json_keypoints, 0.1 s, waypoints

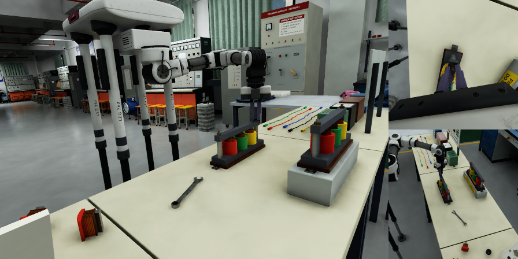R 632 174 125, 0 0 -100, 88 48 0, 11. Base. Camera 1083 -609 312, -70 67 -25, 71 70 -7
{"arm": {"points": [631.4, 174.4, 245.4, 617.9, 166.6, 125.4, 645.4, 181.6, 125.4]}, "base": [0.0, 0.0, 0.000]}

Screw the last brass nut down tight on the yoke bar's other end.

{"arm": {"points": [630.5, 174.5, 245.4, 620.5, 174.2, 125.4, 640.8, 174.2, 125.4]}, "base": [-0.4, -0.2, 0.000]}
